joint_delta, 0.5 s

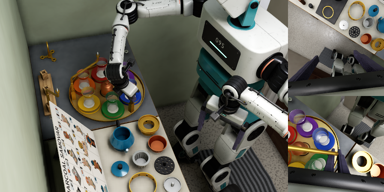R joints 82 30 -96 85 98 -97 -141, 410 -175 95, -38 -11 -92, -28 96 0, 9. L joints 107 66 -88 136 108 -97 97, 300 240 258, 0 0 -100, 43 -90 0, 128. Torso joints 386. Base. Camera 957 722 1352, -36 -53 -76, -86 51 5

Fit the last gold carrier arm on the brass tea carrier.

R499500499500499502501515 L500500500500501500500500 B500500500
